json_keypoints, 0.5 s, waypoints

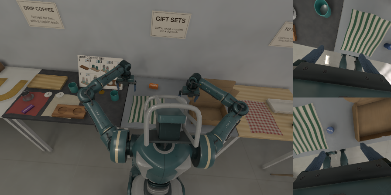R 455 -207 243, 0 0 -100, 0 -100 0, 110. L 494 243 272, 0 0 -100, 0 -100 0, 110. Base. Camera -272 102 1058, 66 -1 -75, 5 -100 5
{"right": {"points": [454.8, -206.7, 362.6, 454.7, -141.7, 242.6, 454.8, -271.7, 242.7]}, "left": {"points": [494.0, 243.0, 391.9, 494.0, 177.9, 272.0, 493.8, 307.9, 271.8]}, "base": [0.0, 0.0, 0.000]}

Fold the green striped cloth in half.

{"right": {"points": [454.7, -207.2, 362.6, 454.6, -142.2, 242.6, 454.7, -272.2, 242.6]}, "left": {"points": [494.1, 242.5, 391.7, 494.0, 177.5, 271.7, 493.9, 307.5, 271.7]}, "base": [24.2, 36.2, -0.004]}
